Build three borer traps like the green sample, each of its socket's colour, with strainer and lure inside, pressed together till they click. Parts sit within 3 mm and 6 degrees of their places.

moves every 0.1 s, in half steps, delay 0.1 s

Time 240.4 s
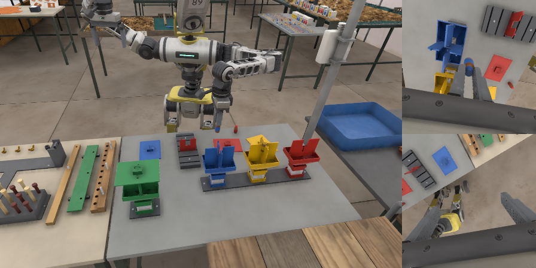C538 R407587508500600500401500511110e373566562 L524640442500600501484499599015e576593491

L512526446
L507536465497498500500
L502534484
L501520496
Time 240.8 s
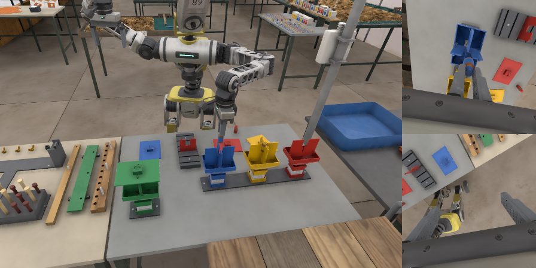C538 R407587508500600500401500511110e373566562 L526644430499600500482500598015e570596488

hold
L500502500
hold
L500500500
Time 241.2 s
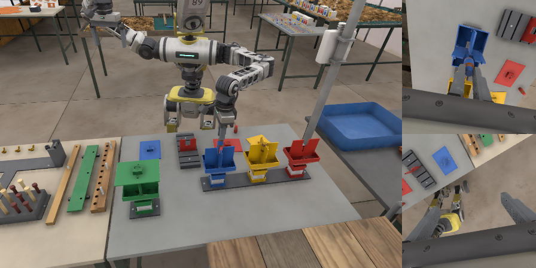C538 R407587508500600500401500511110e373566562 L527646430499600500482500598015e570597488

hold
L500502500
L500506500501500498500
L498510499
L498514499
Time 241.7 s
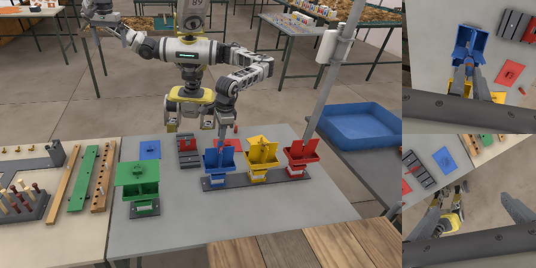C538 R407587508500600500401500511110e373566562 L526647430500600500482500598015e570597488

L500520500
L502526501
L502532501
L500534500e501508498
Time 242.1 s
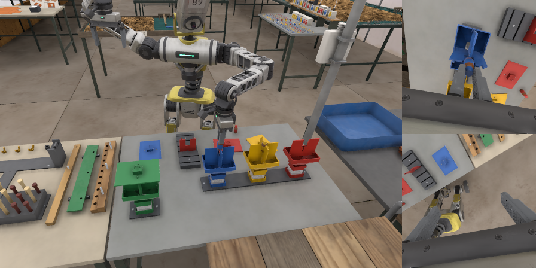C538 R407587508500600500401500511110e373566562 L526652430500600500482500598015e570599487

L500530500
L500522500
L500516500
hold
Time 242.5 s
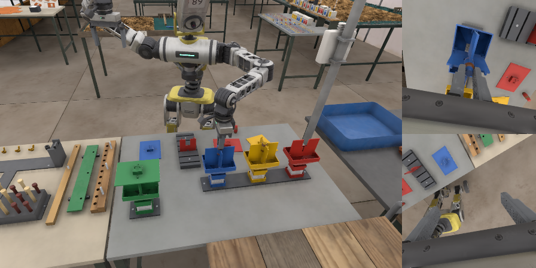C538 R407587508500600500401500511110e372565562 L527658430500600500482500598015e570601487

hold
hold
L500500500500500500513
L500498500
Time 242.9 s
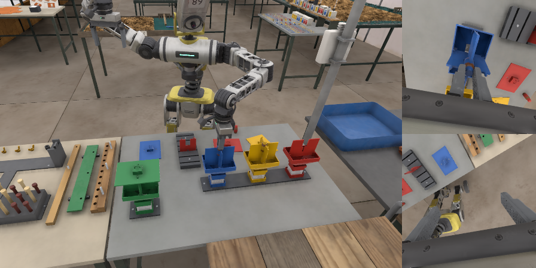C538 R407587508500600500401500511110e372566562 L526658430500600500482500598020e570602487

hold
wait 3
L500498500
L499496502
L497486500
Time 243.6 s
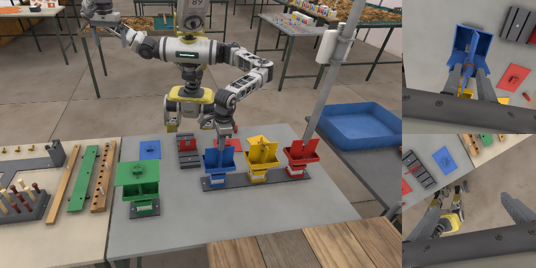C538 R407587508500600500401500511110e372565562 L526658430500600500482500598028e570602487

L496466502
L487456507
L472462516
L455478529
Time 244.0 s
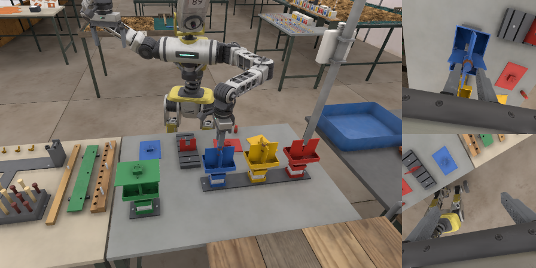C538 R407587508500600500401500511110e372565562 L525652430500600500482500598028e570599487

L439496539
L427514545e479496494
L419528549
L419534549
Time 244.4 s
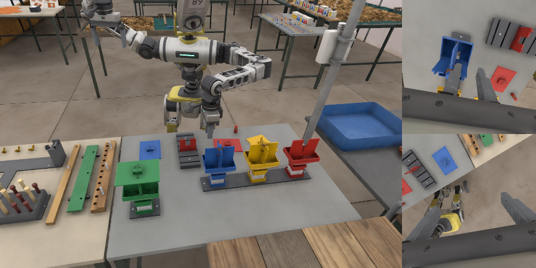C538 R407587508500600500401500511110e372566562 L513651438500600500482500598028e566598486

L419540549
L419542549
L419544549e455516490
L421542550e449514491
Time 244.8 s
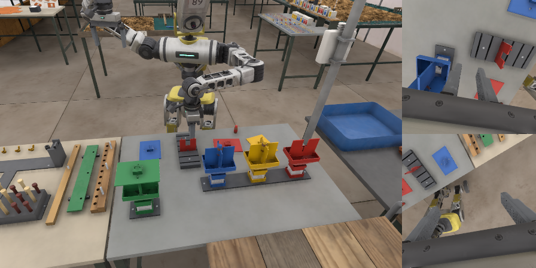C538 R407587508500600500401500511110e373566562 L495659449500600500482500598028e558601484

L421542550e445514493
L421544550
L419542549
L419542549
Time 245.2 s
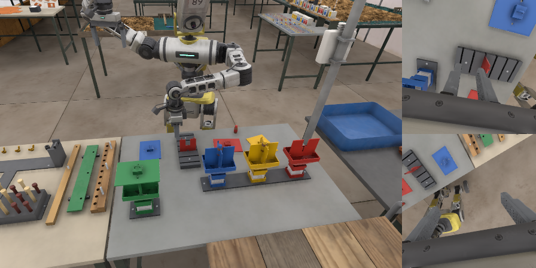C538 R407587508500600500401500511110e373566562 L478668460500600500482500598028e546604482

L420542547
L422544548
L421542550e428522515
L422540548e421520520
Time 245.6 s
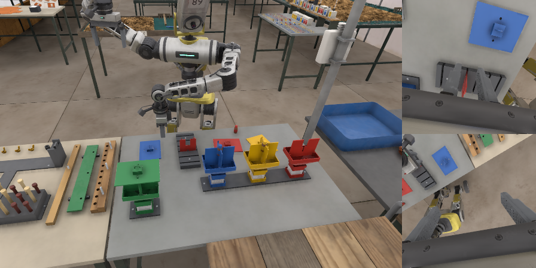C538 R407587508500600500401500511110e373566562 L460678471500600500482500598028e530611483

L426538544
L438534538
L455526529
L472514516
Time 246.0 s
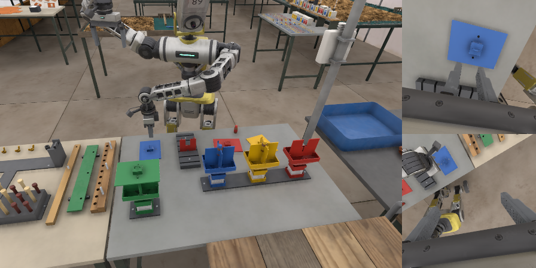C538 R407587508500600500401500511110e372565562 L444686481500600500482500598028e514616489

L488506506
hold
L500500500
hold
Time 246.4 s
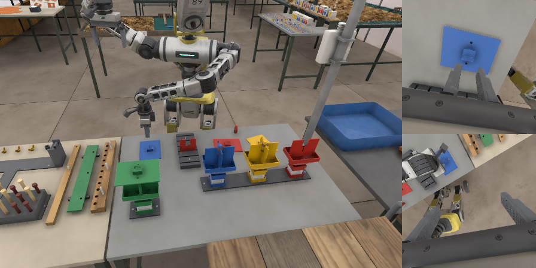C538 R407587508500600500401500511110e372565562 L441688483500600500482500598028e511617490

L500510500500500500525
L500528500
L502540501
L503544500
L501544498
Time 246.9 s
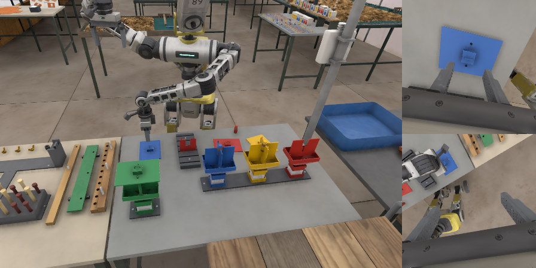C538 R407587508500600500401500511110e372565562 L441693483500600500482500598053e510620491

L500544500
L499546502e493518509
L499552502
L498548499
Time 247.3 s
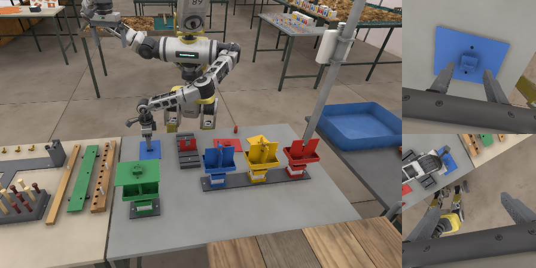C538 R407587508500600500401500511110e372566562 L441703483500600500482500598053e509626493

L500538500
L500524500
hold
hold
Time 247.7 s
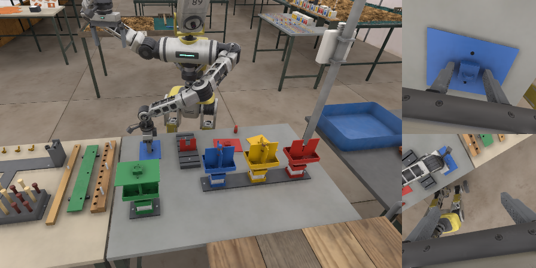C538 R407587508500600500401500511110e373566562 L441711483500600500482500598053e507631496

hold
L500500500502500501460
L500500500502500501460
L500500500500500500460
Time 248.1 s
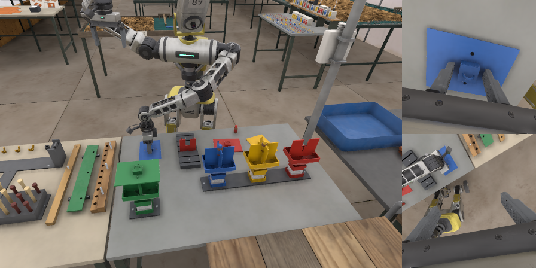C538 R407587508500600500401500511110e373566562 L441712483500600501482499598053e507631496

L500500500
hold
hold
L500500500500500500468
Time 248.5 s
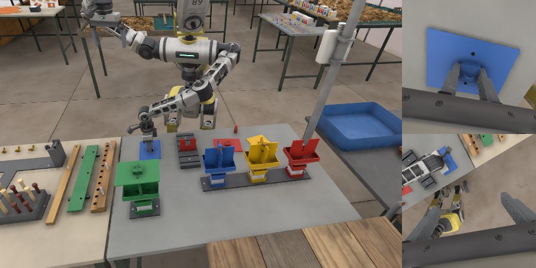C538 R407587508500600500401500511110e373566562 L441712483500600500482500598031e507631496

hold
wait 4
L500478500
L503456500
L509434495499496502500
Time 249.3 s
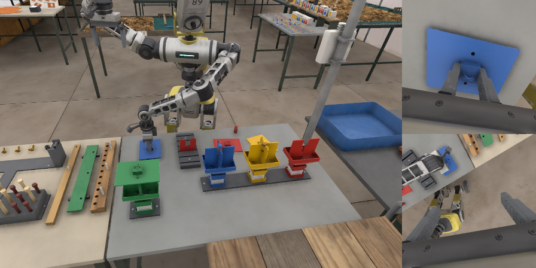C538 R407587508500600500401500511110e373566562 L441709483500600500482500598031e508630495

L517422488500492500500
L534418479500482500500e544446469
L552422469500474500500e559446467
L563428461503468500500e566452470
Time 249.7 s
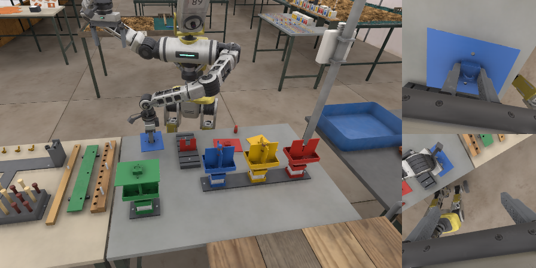C538 R407587508500600500401500511110e373566562 L446692480499600499473500596031e515620489

L569434457503464500500
L571436457501464498500
L571438457500464500500
L573440455500462500500
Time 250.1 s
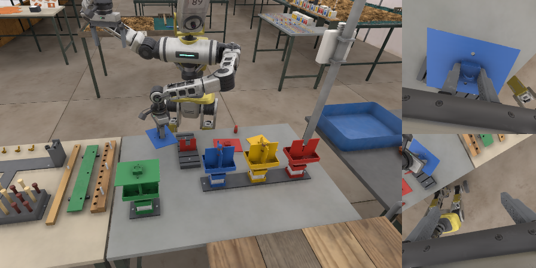C538 R407587508500600500401500511110e373566562 L461677470499600500448499586031e530611483

L574442454501460498500e564466496
L575442452501462498500e563464501
L574442454500462500500e560466504
L574444454500462500500e558470507
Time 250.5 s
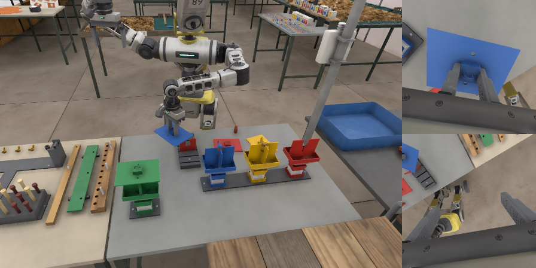C538 R407587508500600500401500511110e372566562 L478665460499600500426499567031e545603482

L577444453501460498500e549472508
L578448452501460498500e551476512
L579456450500458500500e549482512
L583464448500456500500e544488511
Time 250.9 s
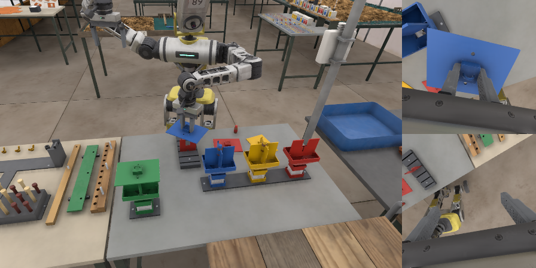C538 R407587508500600500401500511110e373566562 L494653450499600500409499542031e557597484

L584472447500456500500e537488511
L587484446501456498500
L587496446501456498500
L582508450500458500500
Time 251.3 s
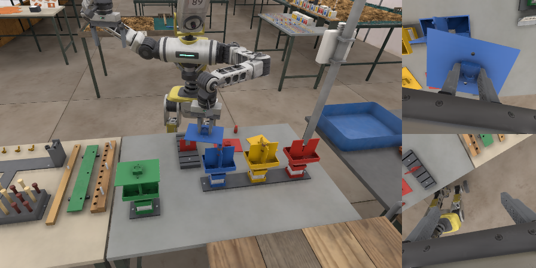C538 R407587508500600500401500511110e373566562 L513648438499600501400499509031e565595487

L570516455498464499500
L546522470498476499500
L525524484500486500500
L511516493500494500500
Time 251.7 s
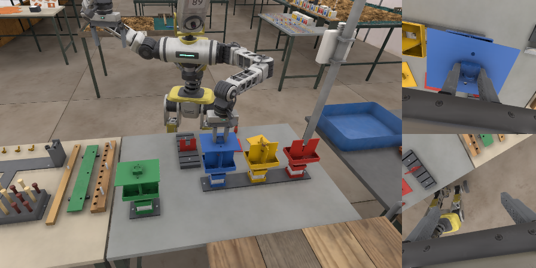C538 R407587508500600500401500511110e373566562 L526652430499600500401499486031e569598487

hold
L500498500
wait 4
L499500502
hold
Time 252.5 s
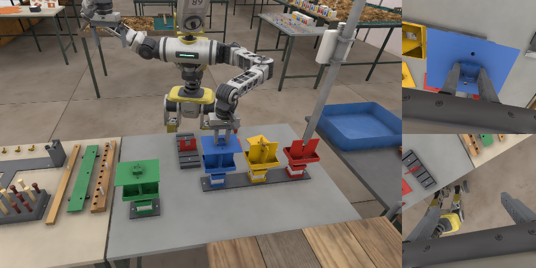C538 R407587508500600500401500511110e373566562 L527653429499600500401499485031e570599487

hold
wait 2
L497502500500498497500
L497508500
L499512502
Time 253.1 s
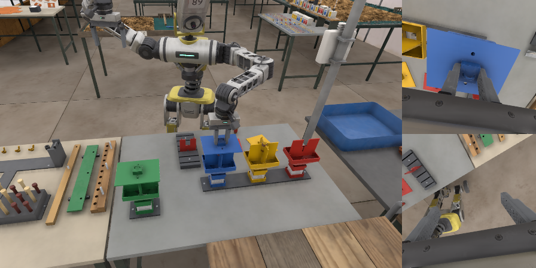C538 R407587508500600500401500511110e373566562 L527653429500600500401500484031e570599487

L502516501
L501520498
L500520500e500502500
L500516500
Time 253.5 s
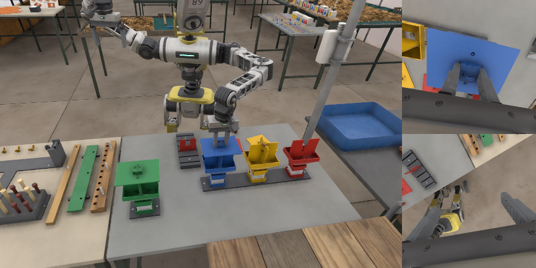C538 R407587508500600500401500511110e373566562 L527657429500600500401500484031e570600487

L500522500
L500530500
L500536500
L502542501
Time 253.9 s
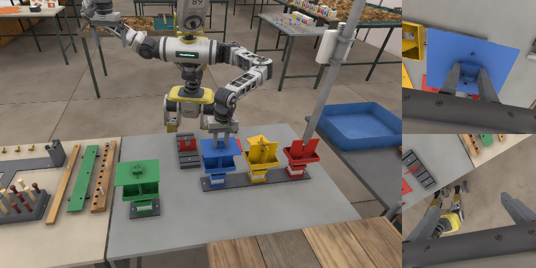C538 R407587509500600500401500511110e372566562 L526657429500600499401500484031e569600487

L503544500
L503542500
L503532500
L502522501
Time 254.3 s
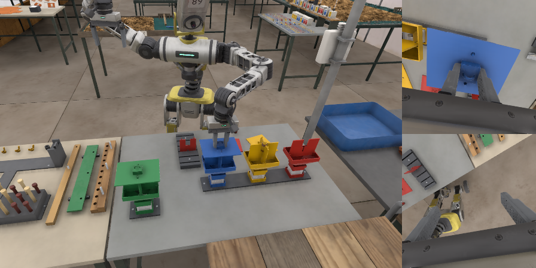C538 R407587509500600499401500511110e372566562 L526657429500600499401499484031e569600487

L502512501
L502502501
L502500501
hold
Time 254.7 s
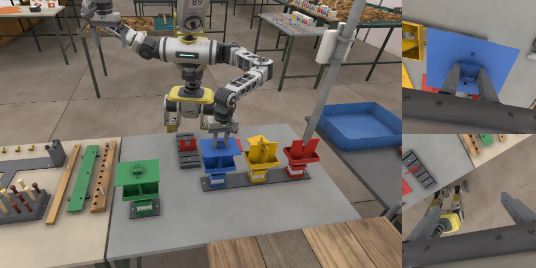C538 R407587508500600500401500511110e373566562 L526657429500600500401500484031e570600487

hold
L500502500
L500510500
L500520500
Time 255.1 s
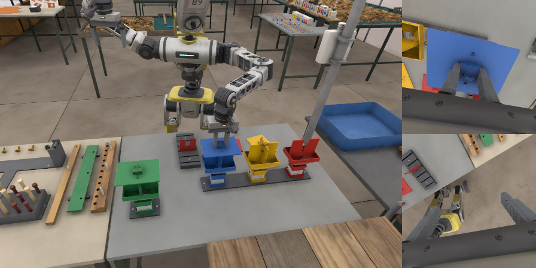C538 R407587508500600500401500511110e373566562 L526657429500600500401500484031e570600487

L501528498
L501536498
L501544498
L503548500
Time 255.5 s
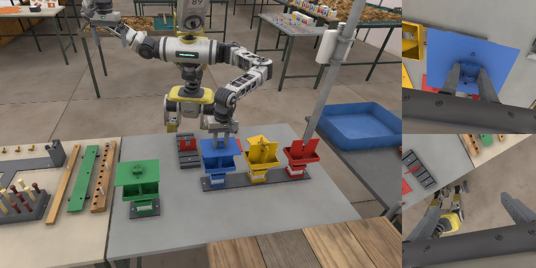C538 R407587509500600499401500511110e373566562 L526657429500600499401500484031e569601487

L503548500
hold
hold
L503536500
L503524500
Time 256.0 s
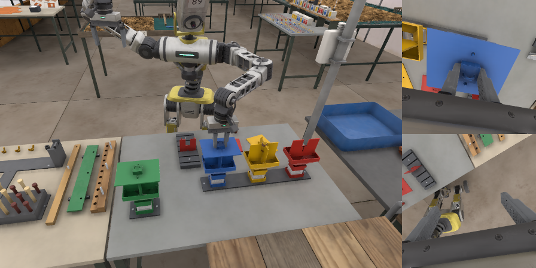C538 R407587509500600499401500511110e372566562 L526657429500600499401500483031e569601487

L503512500
L502500501
L500498500
Le497492500
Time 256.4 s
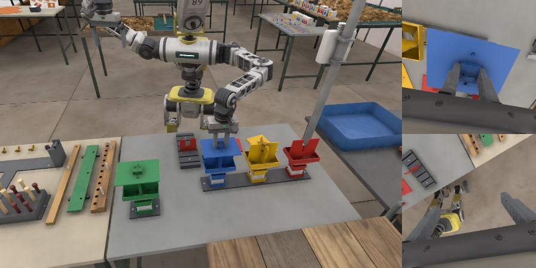C538 R407587508500600500401500511110e373566562 L526657429500600500401500484031e570601487

hold
hold
L500498500500500500540
L502498501500500500540
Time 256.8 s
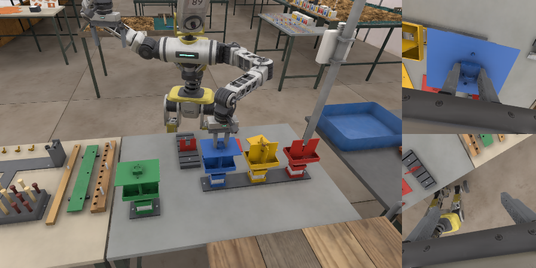C538 R407587508500600500401500511110e373566562 L526657429500600500401500484031e570600487

L502498501500500500540
L500500500500500500529
hold
hold
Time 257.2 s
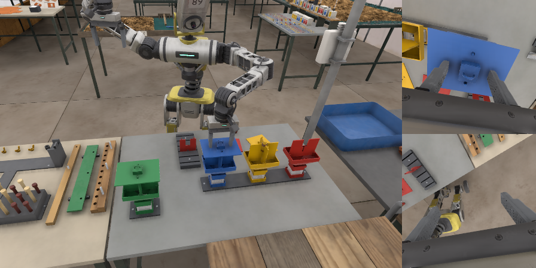C538 R407587508500600500401500511110e373566562 L527657429500600500401500484071e570600487

hold
hold
hold
hold
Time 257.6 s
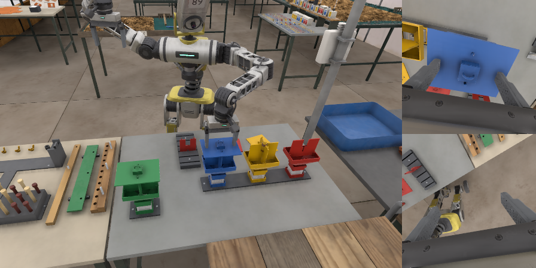C538 R407587508500600500401500511110e373566562 L526657429500600500401500484100e570600487

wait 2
L499500502
L499498502
L499492502
L496474505502500501500
L490456513
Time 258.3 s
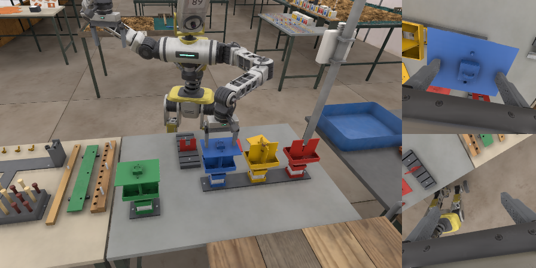C538 R407587508500600500401500511110e373566562 L526656430500600500401500484100e570599487

L481448528
L470456542
L461478553
L455504561e508488506
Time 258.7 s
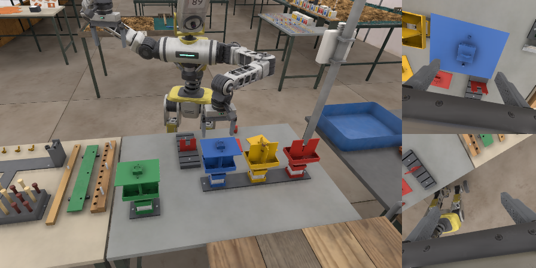C538 R407587508500600500401500511110e373566562 L522646435499600500401499484100e571595488

L450530568
L448548571
L446556572500498500500
L445558574
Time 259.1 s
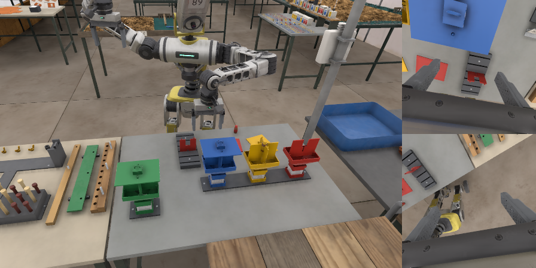C538 R407587508500600500401500511110e373566562 L512651450500600500401500484100e572595489

L446560572
L448560571
L447556568
L452552562e467516487
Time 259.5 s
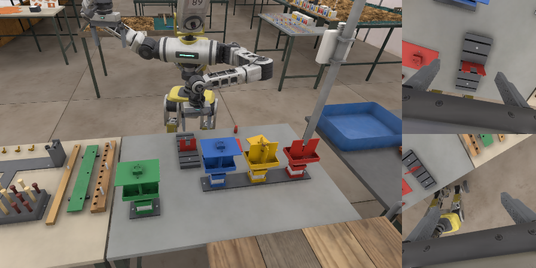C538 R407587508500600500401500511110e373566562 L500664466500600500401500483100e569600487

L464542550
L475528536
L488516519
L496504505
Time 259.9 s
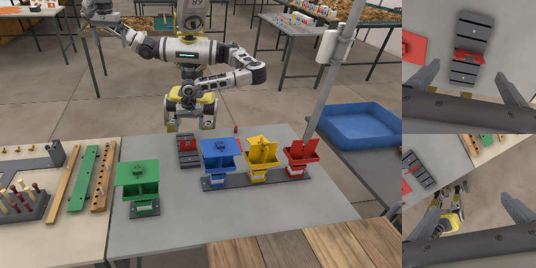C538 R407587508500600500401500511110e373566562 L492673477500600500402500483100e562603485

hold
hold
L498520499
L497538498500498500500
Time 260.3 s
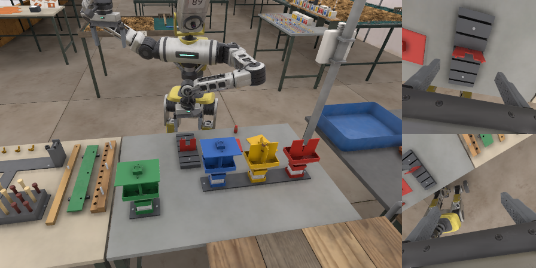C538 R407587508500600500401500511110e373566562 L491674477499600500401499483100e562604484

L498546499
L500546500
L500554500
L500562500e488530499
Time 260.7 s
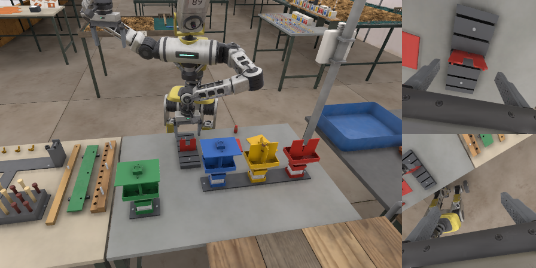C538 R407587508500600500401500511110e373566562 L491684477500600500402500482100e560609484

L500564500e490532500
L500558500e490528500
L500546500
L500532500
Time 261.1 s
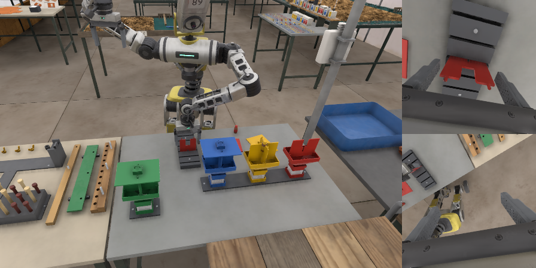C538 R407587508500600500401500511110e373566562 L491698477500600500402500482100e558616484

L500518500
hold
hold
hold
L500498500500500500460
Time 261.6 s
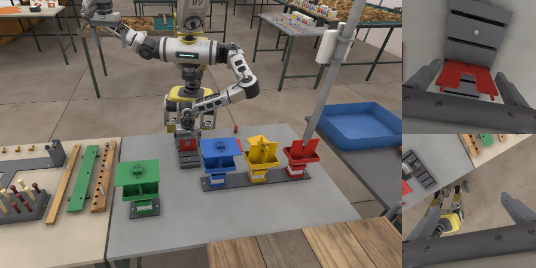C538 R407587508500600500401500511110e373566562 L491701477500600500402500482100e557618484

L500498500500500500460
L500500500500500500460
L500500500500500500490
L500500500500500500490
L500500500500500500490
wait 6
L500478500
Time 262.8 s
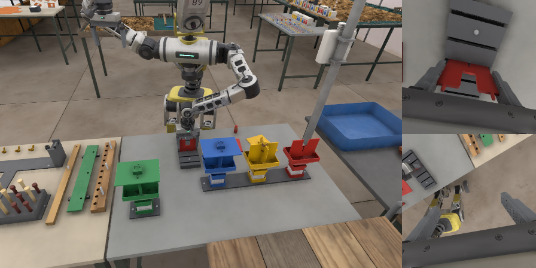C538 R407587508500600500401500511110e373566562 L491701477500600500402500482081e557618484

L500454500
L500430500
L504418501501502498500
Re500498500 L516418495501506498500e524450506
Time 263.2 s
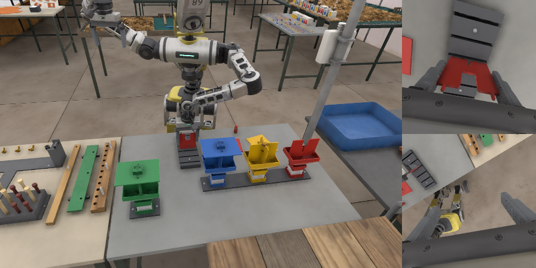C538 R407587508500600500401500511110e373566562 L491690477499600500402499482081e559613484

L535426491501512498500e540452511
L558434487502520501500e558464520
L576440483502526501500e574468529
L587446479500530500500
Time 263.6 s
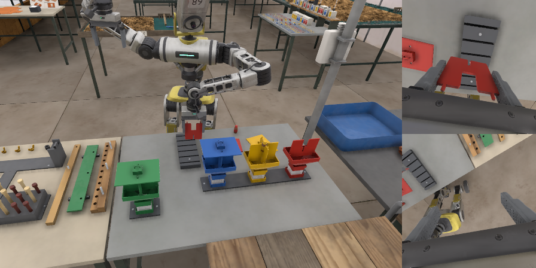C538 R407587508500600500401500511110e373566562 L501674475499600500400499494081e568604486

L591450477500532500500
L593452478501534498500
L593452478500534497500
L593452478498532499500
